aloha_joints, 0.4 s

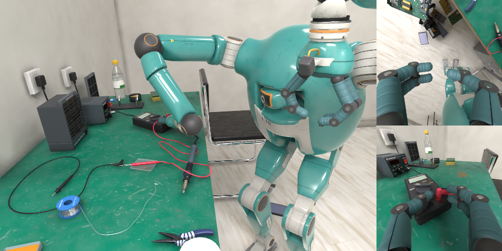R joints 127 54 -133 123 -79 112 110, 309 -388 57, -34 -92 -22, -94 34 1, 27, tips 0 -21 145, 12 22 146, -12 24 146. L joints 141 82 -83 111 -63 98 -32, 450 218 246, 0 -1 -100, -5 -100 1, 24, tips 0 22 130, 12 -20 131, -12 -19 130. Torso joints 338. Camera 927 376 451, -63 -66 -41, -71 71 -6
[2.461, 1.440, -1.441, 1.944, -1.098, 1.712, -0.557, 0.19, 0.000, 0.022, 0.130, 0.012, -0.020, 0.131, -0.012, -0.019, 0.130, 2.219, 0.950, -2.319, 2.146, -1.374, 1.963, 1.915, 0.21, 0.000, -0.021, 0.145, 0.012, 0.022, 0.146, -0.012, 0.024, 0.146, 0.338]

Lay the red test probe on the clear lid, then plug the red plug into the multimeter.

[2.461, 1.440, -1.441, 1.944, -1.098, 1.712, -0.557, 0.19, 0.000, 0.022, 0.130, 0.012, -0.020, 0.131, -0.012, -0.020, 0.130, 2.225, 0.924, -2.296, 2.138, -1.338, 1.972, 1.927, 0.19, 0.000, -0.020, 0.145, 0.012, 0.020, 0.146, -0.012, 0.021, 0.147, 0.338]
